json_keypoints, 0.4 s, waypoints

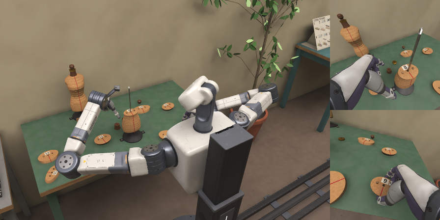R 464 -223 797, 9 42 -91, 99 -17 2, 41, tips 15 8 125, 15 85 126, 6 44 74, -10 40 66, -21 39 59. L 540 202 1002, -3 -45 -89, -100 6 0, 64, tips 15 8 124, 15 -99 126, 6 -44 74, -10 -40 66, -22 -39 59. Base. Camera -626 592 1889, 69 -42 -59, -51 -86 1
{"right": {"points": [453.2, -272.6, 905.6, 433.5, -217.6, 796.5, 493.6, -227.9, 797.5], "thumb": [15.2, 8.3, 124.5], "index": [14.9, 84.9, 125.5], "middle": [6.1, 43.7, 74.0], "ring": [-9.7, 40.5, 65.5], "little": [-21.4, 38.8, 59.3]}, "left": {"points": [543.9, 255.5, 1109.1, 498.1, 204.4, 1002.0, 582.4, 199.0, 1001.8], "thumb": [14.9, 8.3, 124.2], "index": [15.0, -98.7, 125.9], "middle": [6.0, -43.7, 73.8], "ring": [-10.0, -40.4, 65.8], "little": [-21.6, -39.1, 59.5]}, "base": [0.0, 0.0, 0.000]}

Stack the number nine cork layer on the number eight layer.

{"right": {"points": [453.2, -272.7, 907.7, 441.2, -219.0, 798.7, 485.9, -226.6, 799.4], "thumb": [15.7, 20.2, 123.5], "index": [15.8, 71.9, 124.5], "middle": [6.1, 43.7, 71.0], "ring": [-9.7, 40.5, 62.5], "little": [-20.5, 40.0, 56.0]}, "left": {"points": [544.0, 255.6, 1108.9, 498.0, 204.5, 1001.8, 582.7, 199.1, 1001.7], "thumb": [15.0, 9.2, 123.8], "index": [14.9, -101.7, 124.7], "middle": [6.0, -43.7, 73.6], "ring": [-10.1, -40.2, 65.4], "little": [-21.2, -39.0, 58.9]}, "base": [0.0, -0.1, 0.000]}
